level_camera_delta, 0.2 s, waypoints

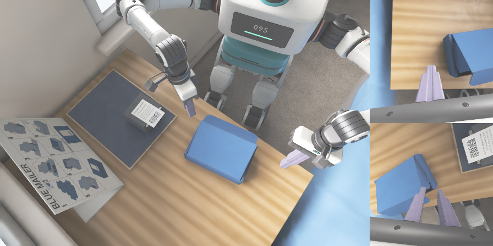R -18 721 334, 15 98 -15, -42 20 89, 28. L 289 770 155, -27 95 -14, -86 -17 48, 0. Base. Camera 932, -4 93 37, 100 5 0

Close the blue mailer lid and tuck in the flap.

R531476490508531502579 L499501499502500500500 B500500500
